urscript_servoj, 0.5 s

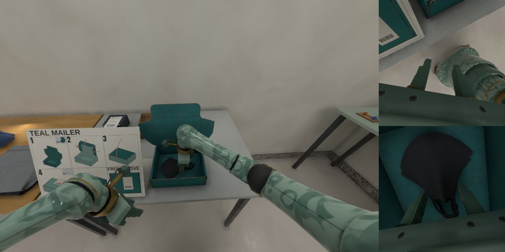R joints 53 11 -52 79 82 -114 4, 524 -51 786, 3 15 -99, 99 -16 0, 60. L joints 49 50 -64 135 86 -98 57, 352 134 848, 11 -29 -95, -75 -65 11, 40. Torso joints 293. Base. Head -12 40. Camera 168 -18 1338, 75 -16 -64, -21 -98 0
servoj([0.9337, 0.1912, -0.9004, 1.3714, 1.4365, -1.9920, 0.0691]) # right
rq_move(117) # right
servoj([0.8550, 0.8742, -1.1109, 2.3535, 1.5072, -1.7147, 0.9889]) # left
rq_move(162) # left
set_torso([0.293])
set_base([0.000, 0.000, 0.0000])
set_head([-0.2091, 0.6981])

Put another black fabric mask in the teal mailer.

servoj([1.0472, 0.2310, -0.9091, 1.5077, 1.6625, -2.1922, 0.3070]) # right
set_base([0.000, 0.000, -0.0005])
